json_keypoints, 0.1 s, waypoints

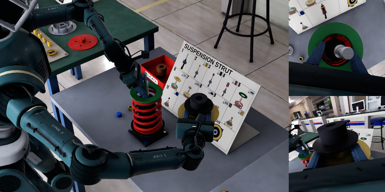R 590 -300 1084, 47 88 0, 88 -47 0, 54. L 501 1 963, 47 -15 -87, -31 -95 -1, 56. Base. Camera 147 -1304 2022, 20 75 -63, 96 -29 -4
{"right": {"points": [533.7, -405.7, 1084.0, 557.7, -282.5, 1084.3, 622.6, -317.1, 1084.6]}, "left": {"points": [443.5, 19.1, 1067.4, 488.7, -34.5, 962.9, 512.3, 37.2, 963.7]}, "base": [0.0, 0.0, 0.000]}

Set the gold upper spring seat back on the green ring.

{"right": {"points": [533.5, -405.7, 1085.6, 562.5, -285.2, 1086.6, 617.2, -314.4, 1086.8]}, "left": {"points": [443.1, 19.0, 1063.4, 487.7, -37.6, 959.1, 513.1, 40.2, 959.8]}, "base": [0.1, -0.1, 0.000]}
